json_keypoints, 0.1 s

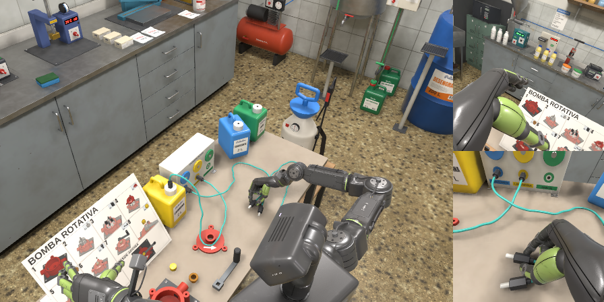R 467 -331 27, -9 52 -85, 99 10 -4, 4, tips 12 33 124, 16 59 125, 7 45 62, -11 43 56, -22 42 51. L 335 339 406, 79 -33 -52, -48 -86 -18, 96, tips 15 12 123, 21 -106 124, 4 -106 125, -13 -107 122, -28 -104 102. Base. Camera -193 432 1180, 55 -50 -66, -64 -76 4
{"right": {"points": [477.0, -392.6, 129.4, 454.6, -331.7, 27.7, 478.9, -329.4, 26.7], "thumb": [11.8, 32.5, 123.9], "index": [15.7, 59.2, 124.9], "middle": [6.7, 44.7, 62.5], "ring": [-10.6, 43.0, 55.8], "little": [-22.0, 41.7, 50.9]}, "left": {"points": [239.9, 378.7, 468.1, 306.9, 289.0, 395.8, 362.3, 388.8, 416.4], "thumb": [15.0, 12.0, 123.1], "index": [21.1, -105.6, 124.2], "middle": [3.9, -106.2, 125.3], "ring": [-12.6, -106.9, 121.5], "little": [-28.1, -104.4, 102.2]}, "base": [0.0, 0.0, 0.000]}

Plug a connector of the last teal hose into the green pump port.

{"right": {"points": [464.7, -389.8, 123.5, 440.7, -333.9, 19.6, 460.2, -329.6, 19.3], "thumb": [14.6, 45.1, 120.1], "index": [17.9, 48.3, 121.4], "middle": [6.6, 44.8, 62.5], "ring": [-10.2, 42.4, 56.0], "little": [-21.4, 41.6, 51.0]}, "base": [-0.1, 0.0, 0.000]}
